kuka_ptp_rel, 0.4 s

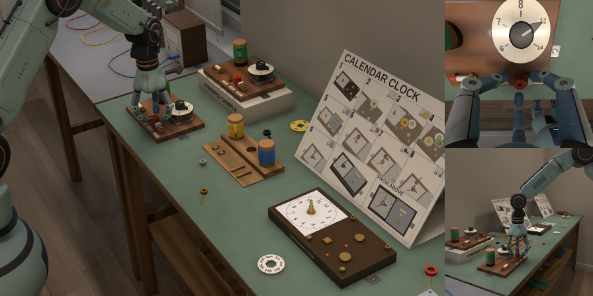R joints -27 34 91 -6 47 152, 464 247 55, 0 0 -100, -52 -85 0, 44, tips 0 -29 147, 26 15 147, -26 15 147. Torso joints 221. Camera -102 -1228 979, 38 74 -56, 87 -50 -6

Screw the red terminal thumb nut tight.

PTP_REL {A1 -0.47, A2 -5.53, A3 0.24, A4 0.37, A5 5.29, A6 -0.20}
GRIP(43.3)
